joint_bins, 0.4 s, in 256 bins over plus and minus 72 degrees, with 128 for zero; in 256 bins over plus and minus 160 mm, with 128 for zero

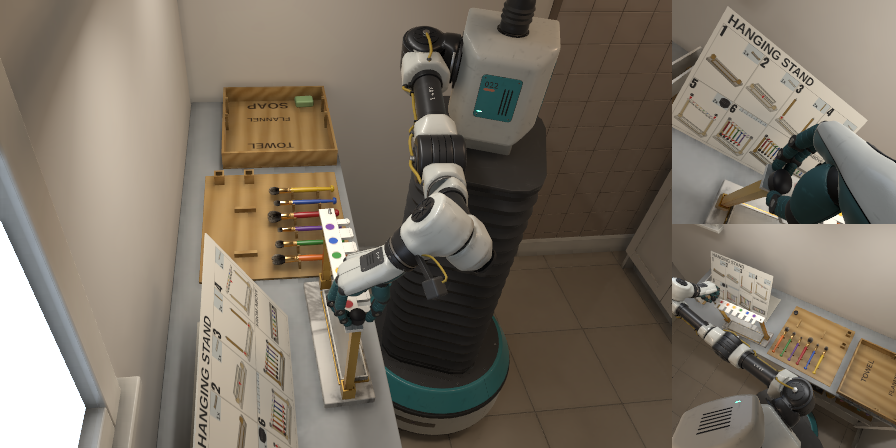R joints 77 -15 31 -42 -101 77, 676 -175 260, 0 0 -100, 29 -96 0, 22, tips 16 28 124, 24 64 126, 7 66 126, -10 40 58, -21 40 52. Torso joints 345. Base. Camera 1276 -101 1016, -72 -15 -68, -25 97 6

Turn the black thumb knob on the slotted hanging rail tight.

114 129 160 133 135 87 69 128 127 128 129 130 128 128 130 128 128 128 128 128 128 128 128 128 128 128
